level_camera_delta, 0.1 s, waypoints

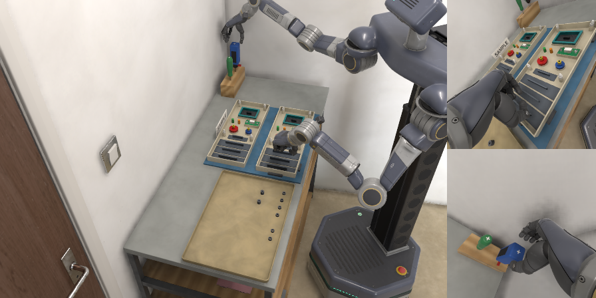R 1 977 1895, 0 100 0, -94 0 33, 58, tips 15 10 125, 21 83 126, 4 83 125, -12 84 122, -27 83 111. L 196 1136 1253, 8 99 11, 64 3 -77, 6, tips 18 -32 107, 18 -62 108, 7 -44 74, -10 -40 66, -21 -39 59. Base. Camera 1228, -3 66 75, 100 5 0

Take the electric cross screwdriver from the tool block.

R501500499t500500500i500500500m500500500r500500500l499504498 L500500500500500501501t500500500i500500500m500500500r500500500l500500500 B500500500
